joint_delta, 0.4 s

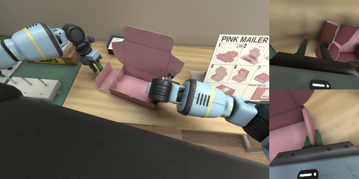R joints 87 16 -90 105 33 -94 99, 483 -27 21, 50 -8 -86, -18 -98 -2, 10. L joints 93 57 -79 90 93 -77 23, 513 320 55, -3 -26 -96, -12 -96 26, 44. Torso joints 431. Base. Head 16 58. Camera 164 18 526, 51 14 -85, 27 -96 0

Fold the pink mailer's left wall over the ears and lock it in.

R491495478484467508511499 L508486528554527498566501 T499 B500500500
